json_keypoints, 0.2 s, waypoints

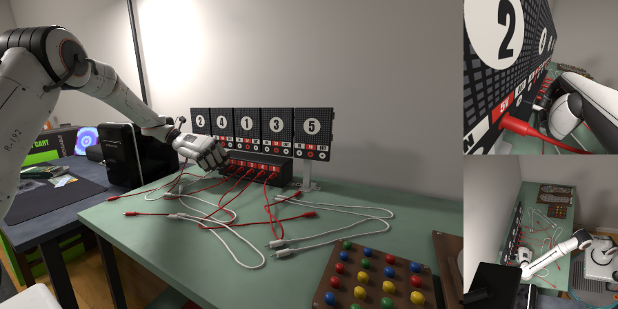R 728 123 815, 42 -25 -87, -1 -96 27, 0, tips 19 55 153, 26 79 156, 9 62 93, -14 59 82, -31 58 75. Base. Camera 125 -385 1097, 77 58 -28, 59 -81 -6
{"arm": {"points": [676.6, 152.5, 919.1, 727.6, 132.1, 811.9, 727.5, 112.9, 817.4], "thumb": [18.6, 55.1, 153.0], "index": [25.9, 79.4, 155.9], "middle": [9.1, 62.4, 93.1], "ring": [-14.0, 59.1, 82.4], "little": [-30.8, 57.8, 75.1]}, "base": [0.0, 0.0, 0.000]}

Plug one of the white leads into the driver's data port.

{"arm": {"points": [680.6, 152.7, 919.2, 731.2, 133.6, 811.5, 731.1, 111.8, 817.7], "thumb": [24.2, 48.0, 155.0], "index": [24.9, 85.0, 156.9], "middle": [9.1, 61.9, 103.9], "ring": [-14.0, 58.1, 89.1], "little": [-30.1, 56.5, 81.4]}}
